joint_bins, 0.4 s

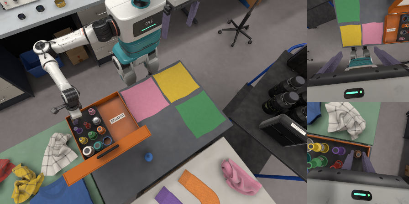R joints 106 106 -110 108 -115 89 94, 290 -637 905, 0 -34 -94, -100 1 0, 32. L joints 151 -5 -113 46 -27 115 -128, 373 -9 1338, 0 0 -100, 0 -100 0, 128. Torso joints 363. Base. Camera 758 -439 1849, -29 26 -92, 58 81 5

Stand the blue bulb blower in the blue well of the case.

144 127 146 130 133 160 118 64 128 128 128 128 128 128 128 255 128 128 128 128
